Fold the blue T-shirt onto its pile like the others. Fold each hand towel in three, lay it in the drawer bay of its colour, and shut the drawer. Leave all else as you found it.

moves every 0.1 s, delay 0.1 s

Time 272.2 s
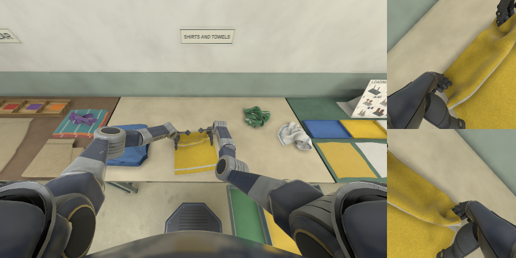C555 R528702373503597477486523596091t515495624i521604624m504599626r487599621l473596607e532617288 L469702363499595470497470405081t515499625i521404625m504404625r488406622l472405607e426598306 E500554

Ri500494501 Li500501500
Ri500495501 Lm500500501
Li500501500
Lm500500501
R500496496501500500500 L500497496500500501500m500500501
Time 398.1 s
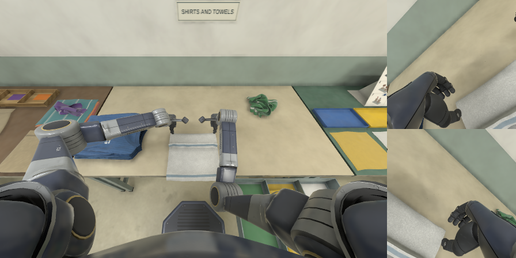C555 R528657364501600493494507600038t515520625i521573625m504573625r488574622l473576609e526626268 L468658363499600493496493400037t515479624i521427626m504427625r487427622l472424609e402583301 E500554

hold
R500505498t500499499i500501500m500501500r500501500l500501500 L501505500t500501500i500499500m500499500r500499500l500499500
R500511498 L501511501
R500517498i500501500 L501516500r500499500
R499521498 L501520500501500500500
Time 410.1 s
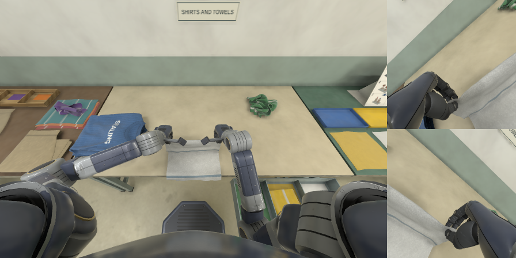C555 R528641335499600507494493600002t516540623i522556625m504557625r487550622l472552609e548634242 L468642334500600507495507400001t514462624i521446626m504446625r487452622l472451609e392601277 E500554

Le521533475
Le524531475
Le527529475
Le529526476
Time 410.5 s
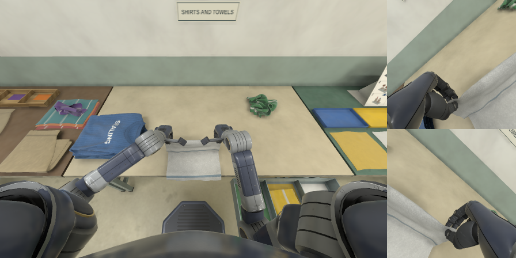C555 R528641335499600507494493600002t516540623i522556625m504557625r487550622l472552609e548634242 L468642334500600507495507400001t514462624i521446626m504446625r487452622l472451609e401616266 E500554

Le532524477
Le534522478
Le536519479
Le537515480
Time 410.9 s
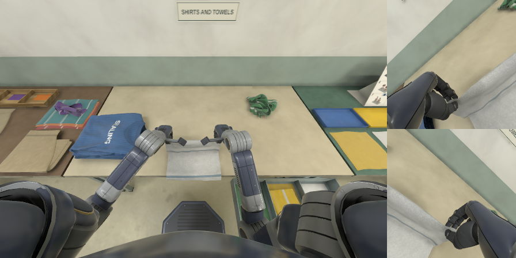C555 R528642335499600507494493600002t516540623i522556625m504557625r487550622l472552609e548634242 L468642335500600507495507400001t514462624i521446626m504446625r487452622l472451609e415627256 E500554

Le537512482
L500499499e536509485
Le531506488
Le524504491
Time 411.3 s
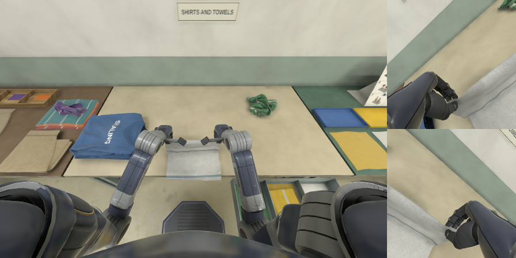C555 R528642335499600507494493600002t516540623i522556625m504557625r487550622l472552609e548634242 L468642335500600507495507400001t514462624i521446626m504446625r487452622l472451609e431632247 E500554

Le517502494
Le512501496
hold
Le506500498
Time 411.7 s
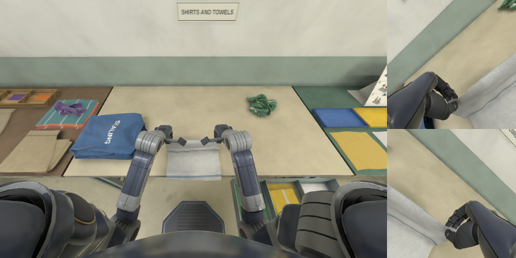C555 R528642335499600507494493600002t516540623i522556625m504557625r487550622l472552609e548634242 L468642335500600507495507400001t514462624i521446626m504446625r487452622l472451609e440634244 E500554

R501501496501500499500 L500501496501500500500
R501504491503500499500 L502503491503500500500
R501507485506500500500 L501504486506499500500e533495460
R502511479509500501500 L502507480509500500500e542486443
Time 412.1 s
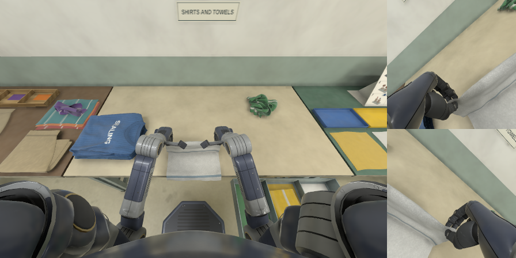C555 R528643333500599510494490599002t516540623i522556625m504557625r487550622l472552609e553633239 L468643332501600510495510401001t514462624i521446626m504446625r487452622l472451609e446633238 E500554

R501514476511500501500 L502512475511500500500e540476434
R500515476511500501500 L501516475512500500500e529470437
R500515476511500501500 L499517476511500500500e512469446
R499515477510500501500 L498516477510500500500e501470454
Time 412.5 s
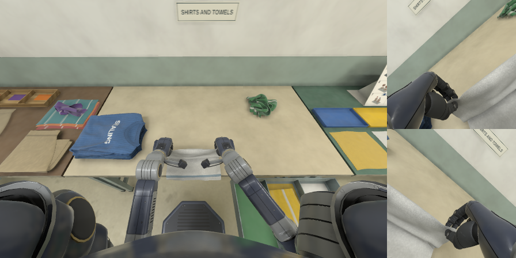C555 R528649324499597526494474596002t516540623i522556625m504557625r487550622l472552609e576627228 L468649323501597526495526403001t514462624i521446626m504446626r487453622l472451609e461624212 E500554

R499516477509500501500 L498516477510500500500e498471461
R499517478509500500500m500494498 L499517478510499499500
R499517478509500500500 L500517478509500499500
R500516478508500501500e509485484 L501515478509500500500
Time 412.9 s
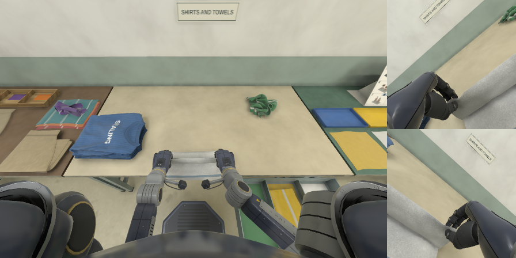C555 R528656314499592540494460592002t516540623i522556625m504557626r487550622l472552609e588617217 L468656314501592540496540408001t514462624i521446626m504446626r487452622l472451609e461611194 E500554

R500516478508500501500i498488496e508486488 L501515478508500500500
R500516478508500501500 L500516478507500500500
R501516478507500501500 L500516478507500500500
R501517480506500500500m501493497r500499500 L500518479506500499500
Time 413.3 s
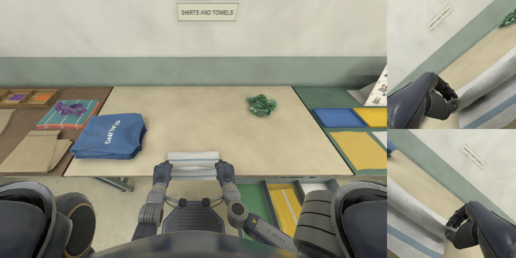C555 R528664305497586550494450586001t515540623i520556626m503557626r487550622l472552609e591611212 L469663304501587550495550414001t514461624i521446627m504446626r487452622l472451609e460602186 E500554

R500516483505500500500l501499500 L499518482505500499500
R500513488503500500500 L500514487504500500500
R500508493 L500509492
R499503497501500500500 L500504497
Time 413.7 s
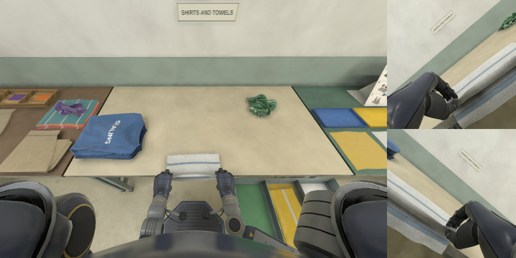C555 R529670298497583556494444583001t515540623i520556626m504557626r487550622l473551609e593610212 L469670297502583556495556417001t514461624i521445627m504446626r487452622l472451609e460599184 E500554

R499501499
hold
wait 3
R499500501 L499500500
hold
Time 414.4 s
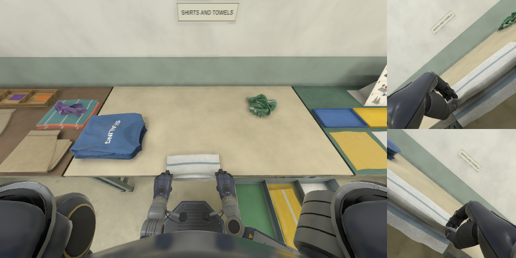C555 R528670298497582556494443582001t515540623i520556626m504557626r487550622l473551609e593610212 L469670297502583556495556417001t514461624i521445627m504446626r487452622l472451609e460599184 E500554

L499500501
hold
hold
R500502498501500500500 L499502497502500499500
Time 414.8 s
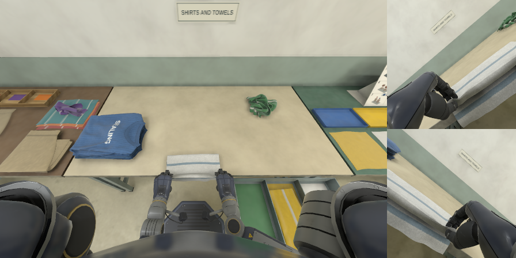C555 R528670298497582556494443582001t515540623i520556626m504557626r487550622l473551609e593610212 L469670297502583556495556417001t514461624i521445627m504446626r487452622l472451609e460599184 E500554

R500504496503500501500 L499504494504500499500
R499505495504500501500 L499505493505500500500
R498504495504500500500 L499505493504500500500
R498502497 L499503496e496502500
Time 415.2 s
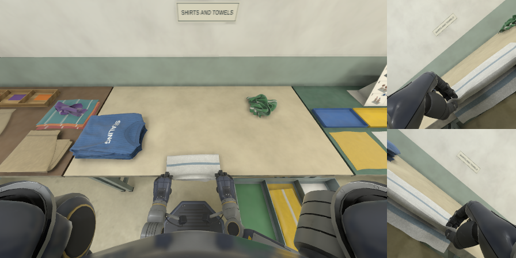C555 R528672297496580559495440580001t515540623i520556626m504557626r487550622l473551609e593611213 L468672295502580560496560420001t514461624i521445627m504445626r487452622l472451609e460599184 E500554

R499501499 L499501499501500499500
hold
hold
hold
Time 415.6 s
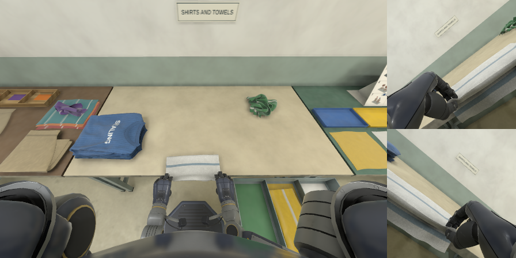C555 R528672296497579561495439579001t515540623i520556626m504557626r487550622l473551609e593611214 L468672294503578562496562422001t514461624i521445627m504445626r487452622l472451609e458599184 E500554

hold
hold
hold
Rt501508497i500494497m500498498r500505500l498505501 Lt502490496i499507497m500501498r500495501l499494501
